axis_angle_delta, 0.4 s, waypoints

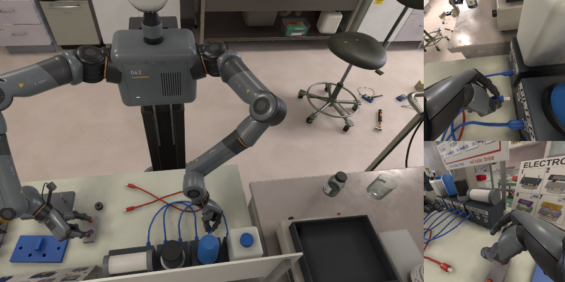R 490 -293 953, -18 65 -74, 97 26 0, 19, tips 26 20 124, 26 72 125, 6 40 65, -13 38 59. L 534 143 913, 46 -25 -85, 28 -87 41, 0, tips 21 -40 123, 25 -65 126, 6 -40 65, -13 -38 59. Base. Camera 918 36 1937, -61 14 -78, 15 99 6

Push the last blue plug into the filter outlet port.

right position: 0.0 0.0 0.0; gripper: 1.9; thumb: 0.0 0.0 0.0; index: 0.0 0.0 0.0; middle: 0.0 0.0 0.0; ring: 0.0 0.0 0.0
left position: 0.3 0.1 0.0; rotation: 0.06 1.00 0.01 0.4; thumb: 0.3 -1.6 -0.7; index: -0.1 1.4 -0.4; middle: 0.0 0.0 0.0; ring: 0.0 0.0 0.1
base: 0.0 0.0 0.0
